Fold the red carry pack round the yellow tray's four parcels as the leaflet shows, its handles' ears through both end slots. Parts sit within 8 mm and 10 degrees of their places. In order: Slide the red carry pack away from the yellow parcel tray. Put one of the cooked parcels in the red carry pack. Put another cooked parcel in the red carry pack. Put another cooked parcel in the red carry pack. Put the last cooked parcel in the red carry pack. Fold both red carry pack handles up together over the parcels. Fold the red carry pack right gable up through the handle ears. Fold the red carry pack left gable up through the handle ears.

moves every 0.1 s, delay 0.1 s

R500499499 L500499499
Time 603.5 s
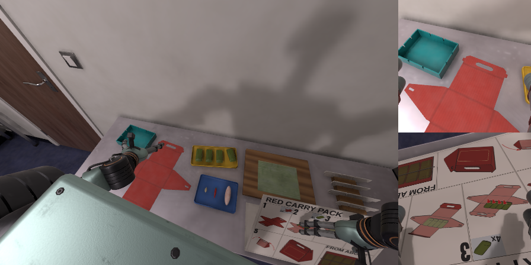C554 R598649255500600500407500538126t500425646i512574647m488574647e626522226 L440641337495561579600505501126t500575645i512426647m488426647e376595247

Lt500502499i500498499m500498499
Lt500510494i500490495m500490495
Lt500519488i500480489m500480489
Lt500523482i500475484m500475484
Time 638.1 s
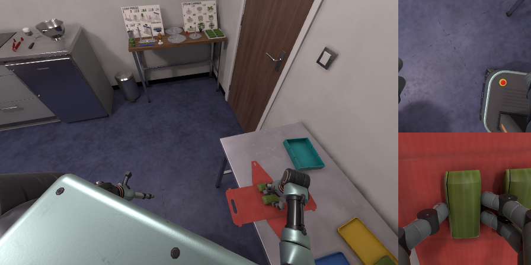C554 R585701299500600500482500598034t500474646i512525647m488525647e556631226 L427683302508593537595503470126t500575646i512426647m488426646e370581245

Rt500495500i500505500m500505500
hold
hold
hold
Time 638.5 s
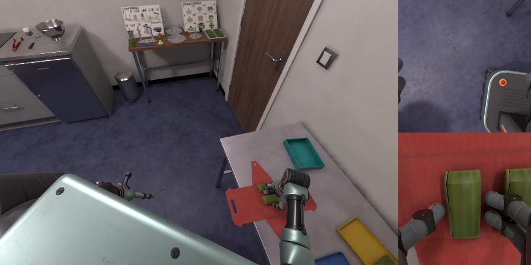C554 R585701299500600500482500598044t500469646i512530647m488530647e556631226 L427683302508593537595503470126t500575646i512426647m488426646e370581245

hold
R500495499
R501489499
R504481496
R510475492500499499500
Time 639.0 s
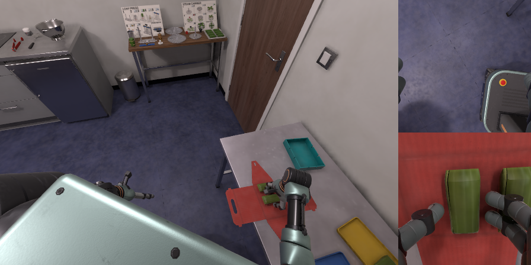C554 R585698299500600500482500598044t500469646i512530647m488530647e556631226 L427683302508593537595503470126t500575646i512426647m488426646e370581244

R522476484500498499500
R535481476500498499500
R545488469501497498500
R552492465501496498500
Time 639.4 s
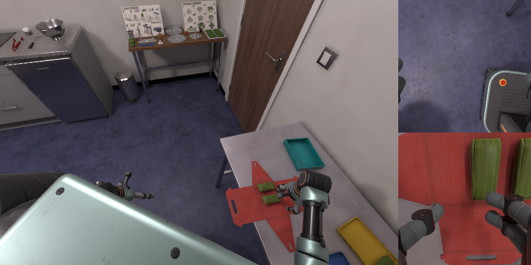C554 R596689292502600500480500598044t500469646i512530647m488530647e562632220 L427683302509593537595503470126t500575646i512426647m488426646e370581244

R553494464501496498500
R554494463501497498500
R553496463501497498500
R553496463501496497500
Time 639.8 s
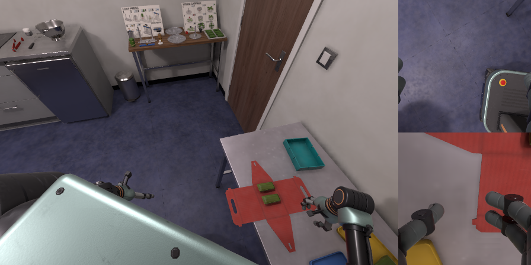C554 R618687277505600502474499597044t500469646i512530647m488530647e582628204 L427683302508593537595503470126t500575646i512426647m488426646e370581245

R553498463501496497500
R552499464501496498500
R553500463500496498500
R552502464500497497500
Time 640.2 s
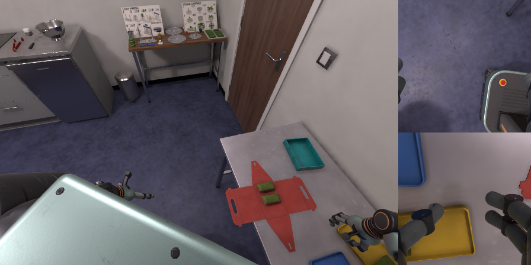C554 R641686262508600504468499595044t500469646i512530647m488530647e600616190 L427683302508593537595503470126t500575646i512426647m488426646e370581245

R554503464501497497500
R552503465501496497500
R551503465501496497500
R546504467501497497500
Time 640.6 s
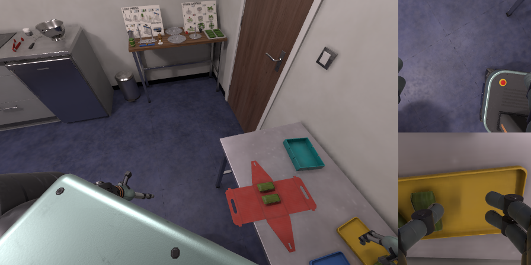C554 R664688246512599505463500593044t500469646i512530647m488530647e611604184 L427683302508593537595503470126t500575646i512426647m488426646e369581245

R534503476500498498500
R523501483500498498500
R510500493
hold
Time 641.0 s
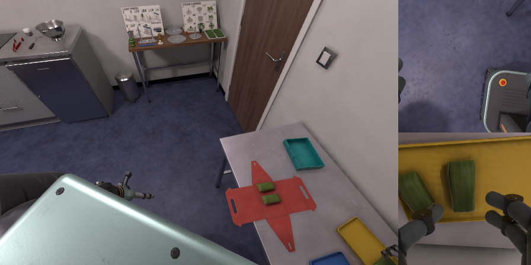C554 R677689237514599506460500592044t500469646i512530647m488530647e614600184 L427682302508593537595503470126t500575646i512426647m488426646e369581245

hold
hold
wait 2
R499499500
R498499501
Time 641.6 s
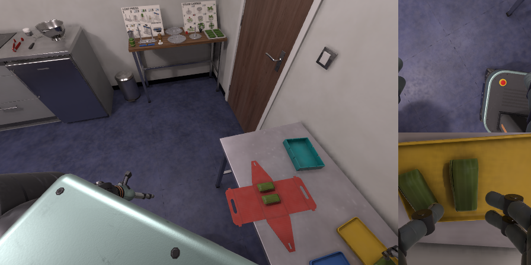C554 R677689237514599506460500592044t500469646i512530647m488530647e615600185 L427683302508593537595503470126t500575646i512426647m488426646e369581245

hold
hold
hold
R500504499t500499500i500501500m500501500
R499509499
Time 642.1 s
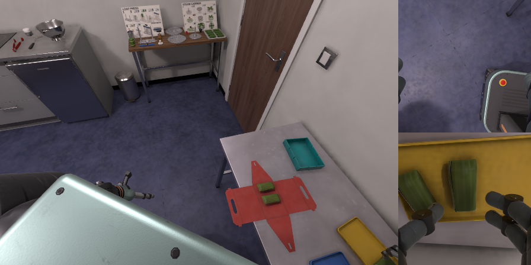C554 R677689237514599506460500592044t500469646i512530647m488530647e615600184 L427683302508593537595503470126t500575646i512426647m488426646e369581245

R499514499
R500518500
R499518500
R499515500
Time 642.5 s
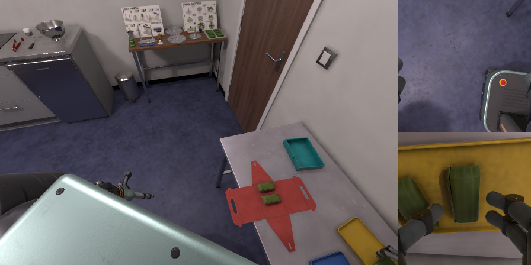C554 R677696237514599506460500592046t500468646i512531647m488531647e612604188 L427683302508593537595503470126t500575646i512426647m488426646e369581245

R499510499
R499506499
R500502499
hold
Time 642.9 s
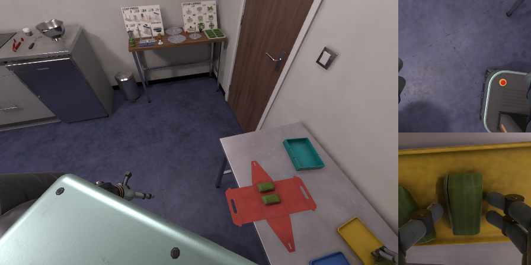C554 R677701237514599506460500592046t500468646i512531647m488531647e611607191 L427683302508593537595503470126t500575646i512426647m488426646e369581245

hold
Rt500505500i500496500m500495500
Rt500513500i500488500m500487500
Ri500488500
Rt500504499i500497499m500497499
Rt500505497i500497498m500497498
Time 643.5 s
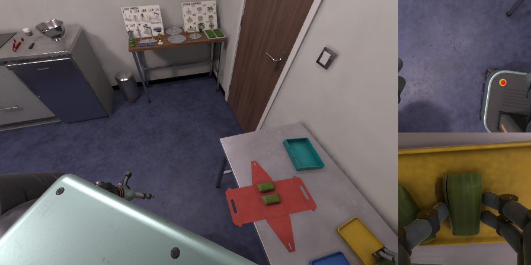C554 R677701237514599506460500592031t500475646i512524647m488524647e611607192 L427683302508593537595503470126t500575646i512426647m488426646e369581245

Rt500509496i500494497m500494497
Rm500494498
Rm500493499
R499499500
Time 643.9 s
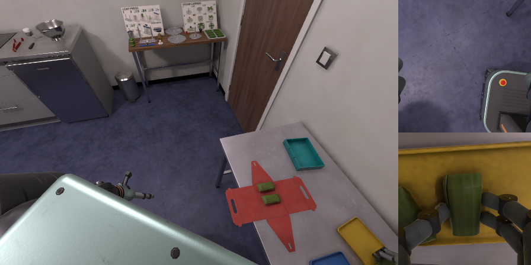C554 R677701237514599506460500592030t500476645i512524646m488523646e611607192 L427683302508593537595503470126t500575646i512426647m488426646e369581245

hold
Rm500494498
hold
R500495499
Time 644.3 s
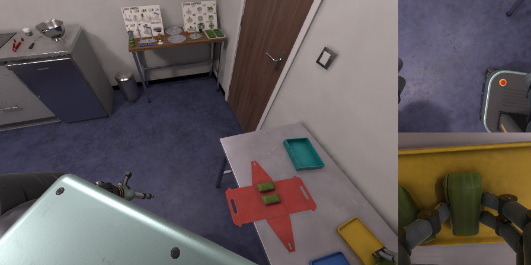C554 R677701237514599506460500592030t500477645i512524646m488523647e611607192 L427683302508593537595503470126t500575646i512426647m488426646e369581245

R499489500
R497481501500501500500
R492476503
R480476509500501500500
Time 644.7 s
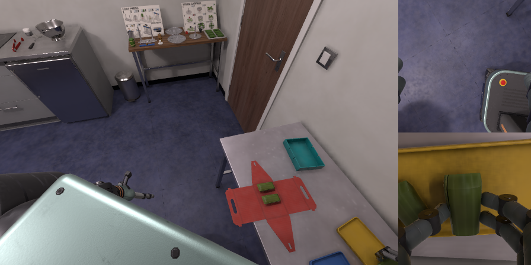C554 R676695238515599506461500592030t500477645i512524646m488523646e612605189 L427683302508593537595503470126t500575646i512426647m488426646e369581245

R468480515500502500500
R457486521500503500500
R451491526500504501500
R448494528500504501500
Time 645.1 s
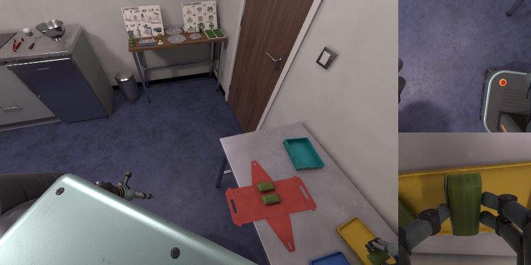C554 R661688245515599505464500593030t500477645i512524646m488523646e612602181 L427682303508593537595503470126t500575646i512426647m488426646e369581245

R447495528500503501500
R447496527500503500500
R448497527500504500500
R447498527500504500500
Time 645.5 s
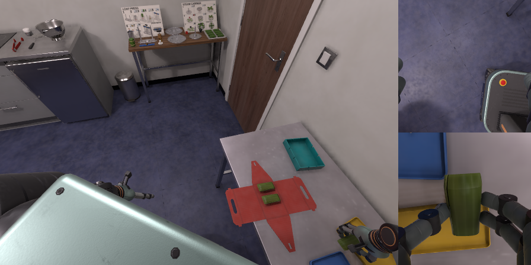C554 R639687257515599505469500595030t500477645i512524646m488523646e603611181 L427683302508593537595503470126t500575646i512426647m488426646e369581245

R447499528500504501500
R449501527500504501500
R449502527500503500500
R448503527500503500500
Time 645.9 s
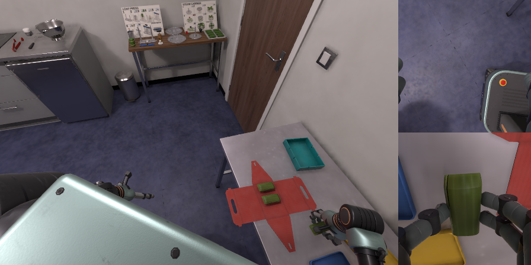C554 R617687269515599504475500597030t500477645i512524646m488523646e585625190 L427683302508593537595503470126t500575646i512426647m488426646e370581245

R447504527500504500500
R451504525500504500500
R454504524500503500500
R465504518500502500500
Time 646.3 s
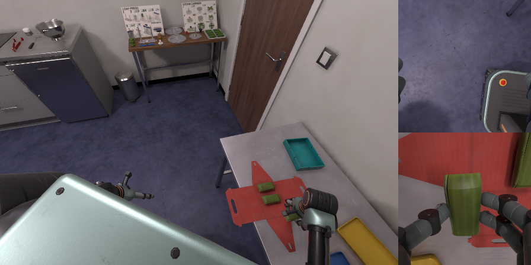C554 R595689280515599503480500598030t500477645i512524646m488523646e560633203 L427683302508593537595503470126t500575646i512426647m488426646e370581245

R478503511
R490501505501501500500
hold
hold
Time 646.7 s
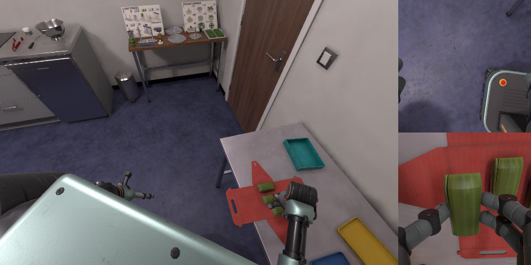C554 R587690285516599503482500598030t500477645i512524646m488523646e547633210 L427683302509593537595503470126t500575646i512426647m488426646e370581244

hold
hold
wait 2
R501500498
hold
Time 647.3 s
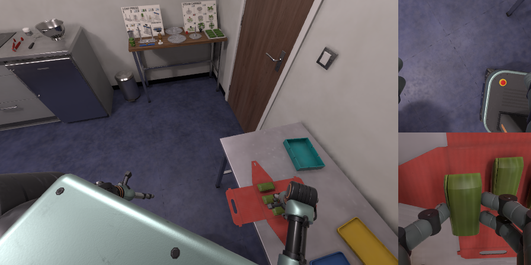C554 R587690285515599503482500598030t500477645i512524646m488523646e547633210 L427683302509593537595503470126t500575646i512426647m488426646e370581245

hold
hold
R500504499
R500509499
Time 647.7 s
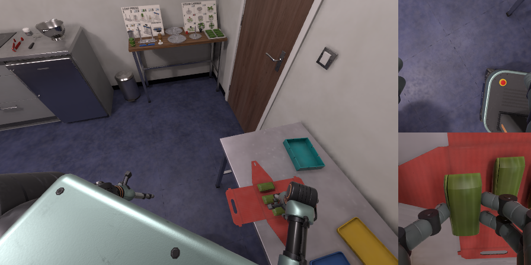C554 R587690284515599503482500598030t500477645i512524646m488523646e547633210 L427683302508593537595503470126t500575646i512426647m488426646e370581245

R500515499
R500519499
R500518499
R500515499
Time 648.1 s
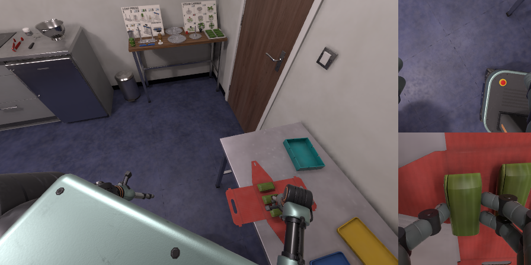C554 R587697284515599503482500598030t500477645i512524646m488523646e547633210 L427683302508593537595503470126t500575646i512426647m488426646e370581245

R500510500
R500506500t500506499i500495500m500495499
Rt500502500i500498500m500498500
Rt500499500i500501500m500501500
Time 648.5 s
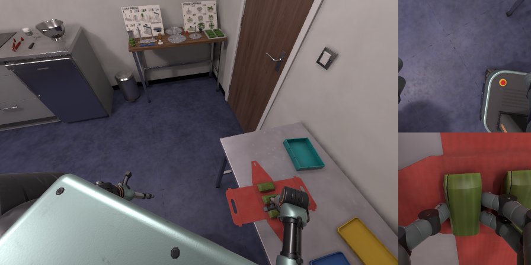C554 R587701284515599503482500598030t500476645i512524646m488523646e548633210 L427683302508593537595503470126t500575646i512426647m488426646e370581245

Rt500498500i500502500m500502500
Rt500497500i500504500m500504500
Rt500496500i500505500m500504500
Rt500495500m500505500
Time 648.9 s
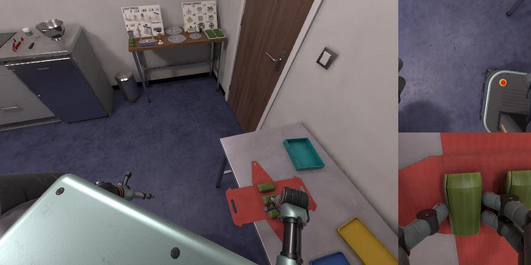C554 R587701285515599503482500598035t500474646i512527647m488526647e548633210 L427683302508593537595503470126t500575646i512426647m488426646e370581245

hold
hold
hold
R501499499t500499500m500501500
R501495499
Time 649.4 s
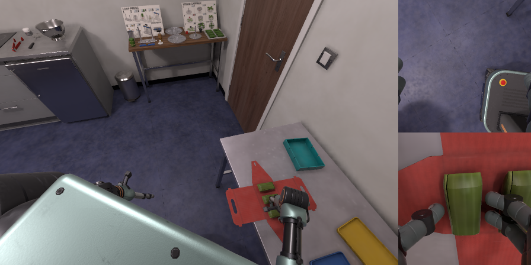C554 R587701284515599503482500598043t500469646i512530646m488530647e548633210 L427683302508593537595503470126t500575646i512426647m488426646e370581245

R501490499
R503482497500499500500
R508476494500498500500
R520477487500497499500
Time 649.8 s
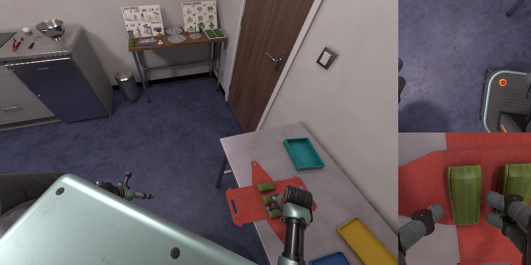C554 R587696284515599503481500598044t500469646i512530646m488530647e548633209 L427683302508593537595503470126t500575646i512426647m488426646e370581245

R532481480500496499500
R542488473501495499500
R549492469501494499500
R553494467501493499500
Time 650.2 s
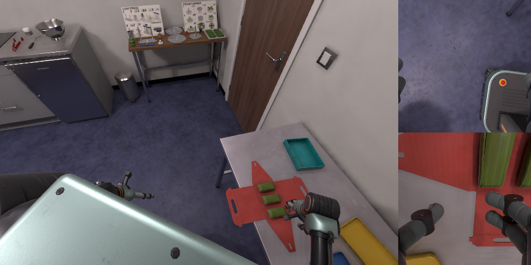C554 R602689275517598505475499597044t500469646i512530646m488530647e561633200 L427683302509593537595503470126t500575646i512426647m488426646e370581245

R551495468501493499500
R551495468501493498500
R552496467501493498500
R551497468501492498500
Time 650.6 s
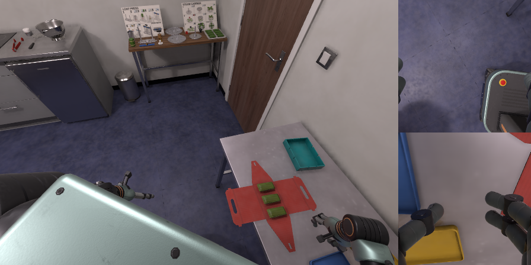C554 R623687262519598508465499594044t500468646i512530646m488530647e587622183 L427683302508593537595503470126t500575646i512426647m488426646e370581245

R552498467501492498500
R551499468501493498500
R552500468501493498500
R551501468501493498500
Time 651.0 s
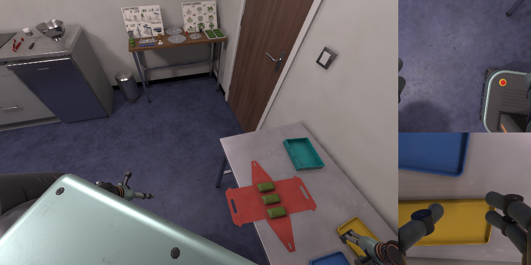C554 R646686248520597512455499589044t500468646i512530646m488530647e607602173 L427683303508593537595503470126t500575646i512426647m488426646e369581245

R551502467501493498500
R551503468501493498500
R551503468501493497500
R550503469501493497500
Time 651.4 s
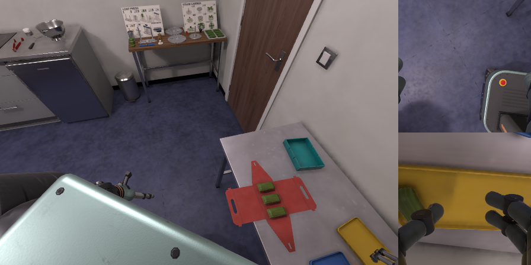C554 R668688235521597515445499584044t500468646i512530646m488530647e616589171 L427683302508593537595503470126t500575646i512426647m488426646e369581245

R544503472501494497500
R534503478500495498500
R520502486500497499500
R510501493500498499500
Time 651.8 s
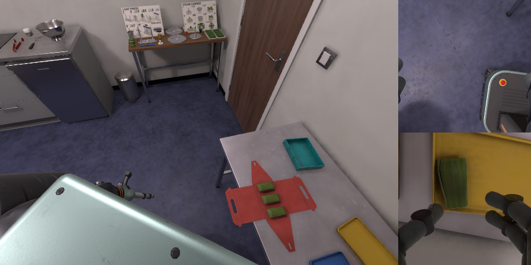C554 R685689224522596518439499579044t500468646i512530646m488530647e617590174 L427682303508593537595503470126t500575646i512426647m488426646e369581245

hold
hold
hold
hold
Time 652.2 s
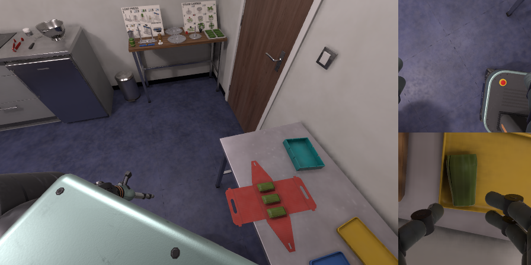C554 R686689223523596518438500578044t500468646i512530646m488530647e617591175 L427683302508593537595503470126t500575646i512426647m488426646e369581245

hold
R499499501
hold
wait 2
R500503500t500503500i500498500m500498500
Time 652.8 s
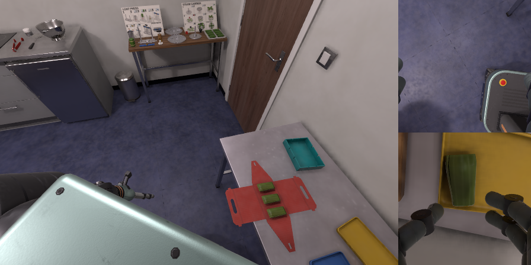C554 R686689223523596518438500578044t500468646i512530646m488530647e617591175 L427683302508593537595503470126t500575646i512426647m488426646e369581245

R500508500t500506499i500496499m500495499
R500514500t500502500i500499500m500498500
R501518501
R501518502
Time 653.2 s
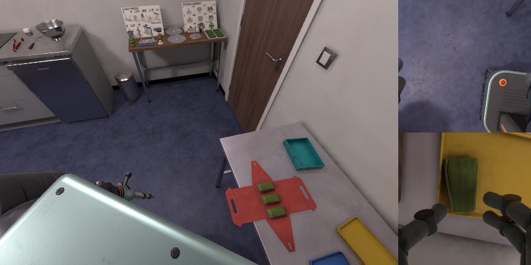C554 R686694223523596518438500578038t500472645i512528646m488528646e615595178 L427682303508593537595503470126t500575646i512426647m488426646e369581245

R500516501
R499511500t500499500
R499507500
hold
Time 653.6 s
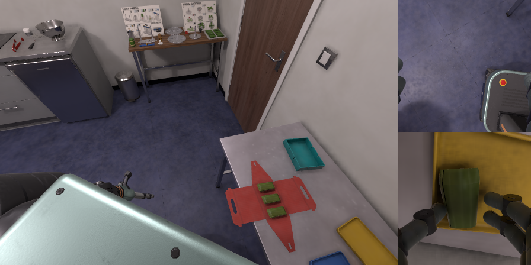C554 R687700224523596518438500578040t500471645i512528646m488528647e613602183 L427683302508593537595503470126t500575646i512426647m488426646e369581245

hold
hold
Rt500504500i500492500m500491500
Ri500490500m500490500
Rt500504500i500494500m500495500
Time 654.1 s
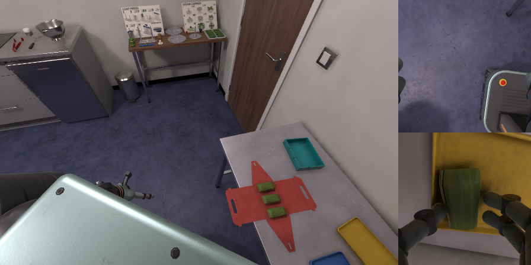C554 R687701224523596518438500578035t500473645i512526647m488525647e613602184 L427683302508593537595503470126t500575646i512426647m488426646e370581245

Rt500500501i500499500m500498500
Rt500504499i500499499m500498499
Rt500507498i500496498m500495498
Rt500510497i500494498m500494498
Rt500509497
Ri500493499m500494499
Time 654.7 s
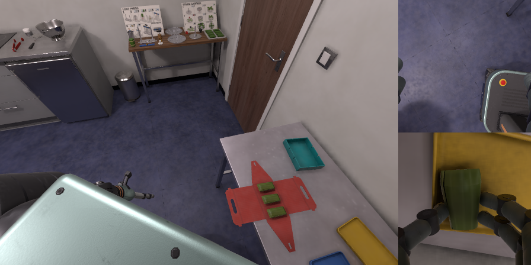C554 R687701224523596518438500578029t500475645i512523646m488521646e613602184 L427682302508593537595503470126t500575646i512426647m488426646e369581245

Rt500508498
Rm500493498
hold
hold
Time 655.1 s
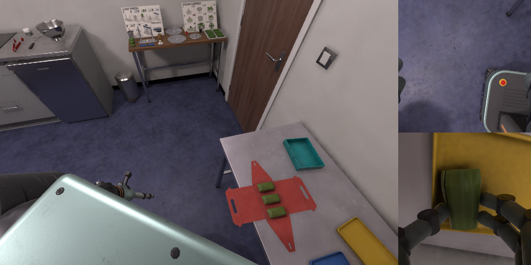C554 R687701224523596518438500578029t500476645i512522647m488521647e613602184 L427683302508593537595503470126t500575646i512426647m488426646e369581245

R500495500
R499489500500501500500
R497480501501505501500
R492474503502511504500
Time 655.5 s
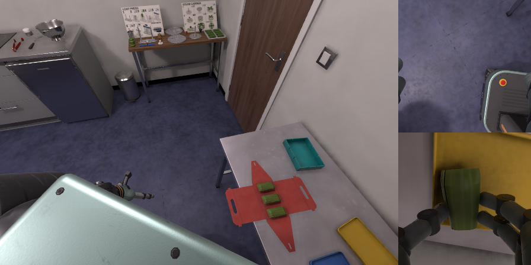C554 R686698224523596518439500579029t500475645i512522647m488521646e613601182 L427682302508593537595503470126t500575646i512426647m488426646e369581245

R482477508503519507500
R473482512503526509500
R467488515503531510500
R466492516504532510500
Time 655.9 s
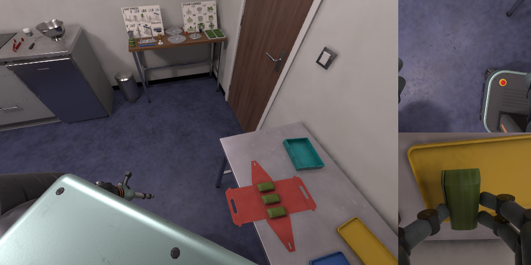C554 R678689228519597515466492594029t500475645i512522647m488521646e616591175 L427682303508593537595503470126t500575646i512426647m488426646e369581245

R467495516504533510500
R468496515503533510500
R468496515502534510500
R468496514501533509500
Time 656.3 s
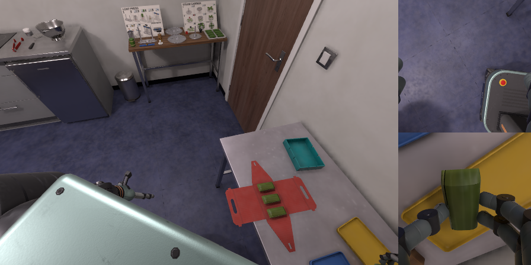C554 R664687235512599513515486598029t500475645i512522647m488521646e617589173 L427682302508593537595503470126t500575646i512426647m488426646e369581245

R468497515501534509500
R469497515500534509500
R469497515499533509500
R468498515499533508500
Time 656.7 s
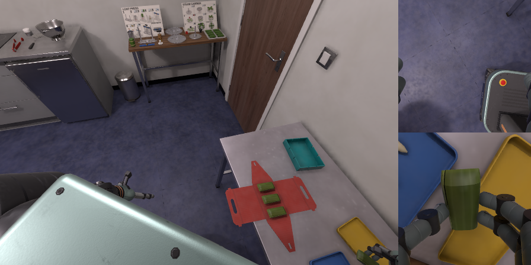C554 R651686241504599509561490578029t500475645i512522647m488521646e615592173 L427683302508593537595503470126t500575646i512426647m488426646e370581245

R468499515499533508500
R469498514498533508500
R470498514497533507500
R469499515496534507500
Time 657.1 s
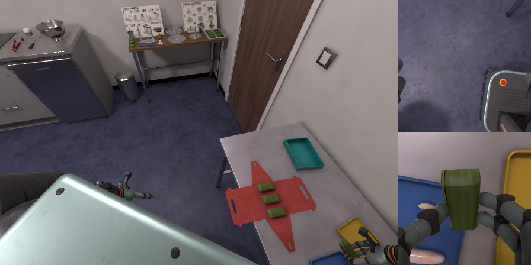C554 R637686247497600506592501540029t500475645i512522647m488521646e611599175 L427683302508593537595503470126t500575646i512426647m488426646e370581245

R469500515495533507500
R469500515495533506500i500494498m500495499
R469501514495533505500
R468501514494534506500
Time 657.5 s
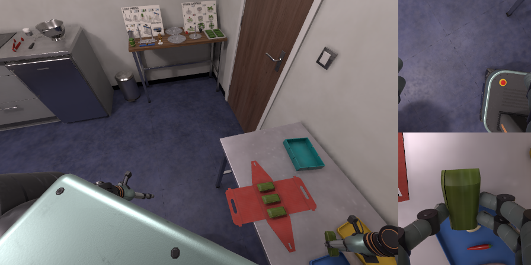C554 R624686254490599503599510491029t500475645i512522647m488521647e604609179 L427683302508593537595503470126t500575646i512426647m488426646e370581245

R469501514493533506500
R469502515493533505500
R469502515492533504500
R469502515491533504500
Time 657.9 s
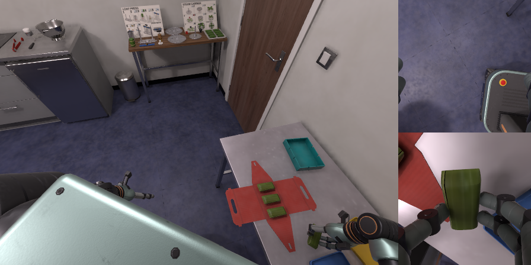C554 R610687260483598500582514444029t500476645i512522647m488521647e595618185 L427683302508593537595503470126t500575646i512426647m488426646e370581245

R469503514491533504500
R469503514491533504500
R471503514490531504500
R473502513491529504500
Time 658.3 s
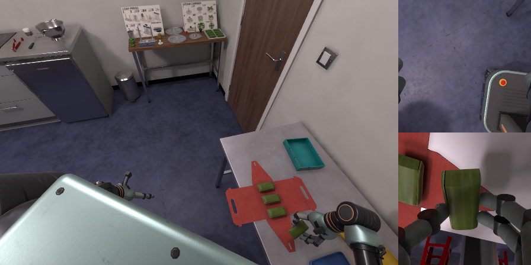C554 R597689266476597496546508411029t500476645i512522647m488521647e584626193 L427683302508593537595503470126t500575646i512426647m488426646e370581245

R479502509493521502500
R486501506495514501500
R494500502497507501500
hold
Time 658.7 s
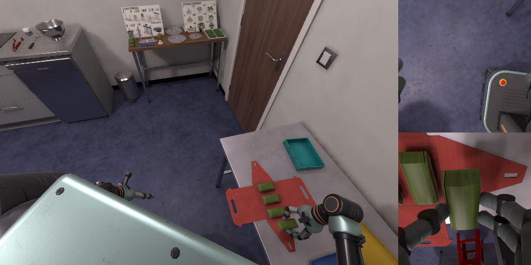C554 R589689270472596494519500402029t500476645i512522647m488521647e577630199 L427683302508593537595503470126t500575646i512426647m488426646e370581245

hold
hold
hold
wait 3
R501504499
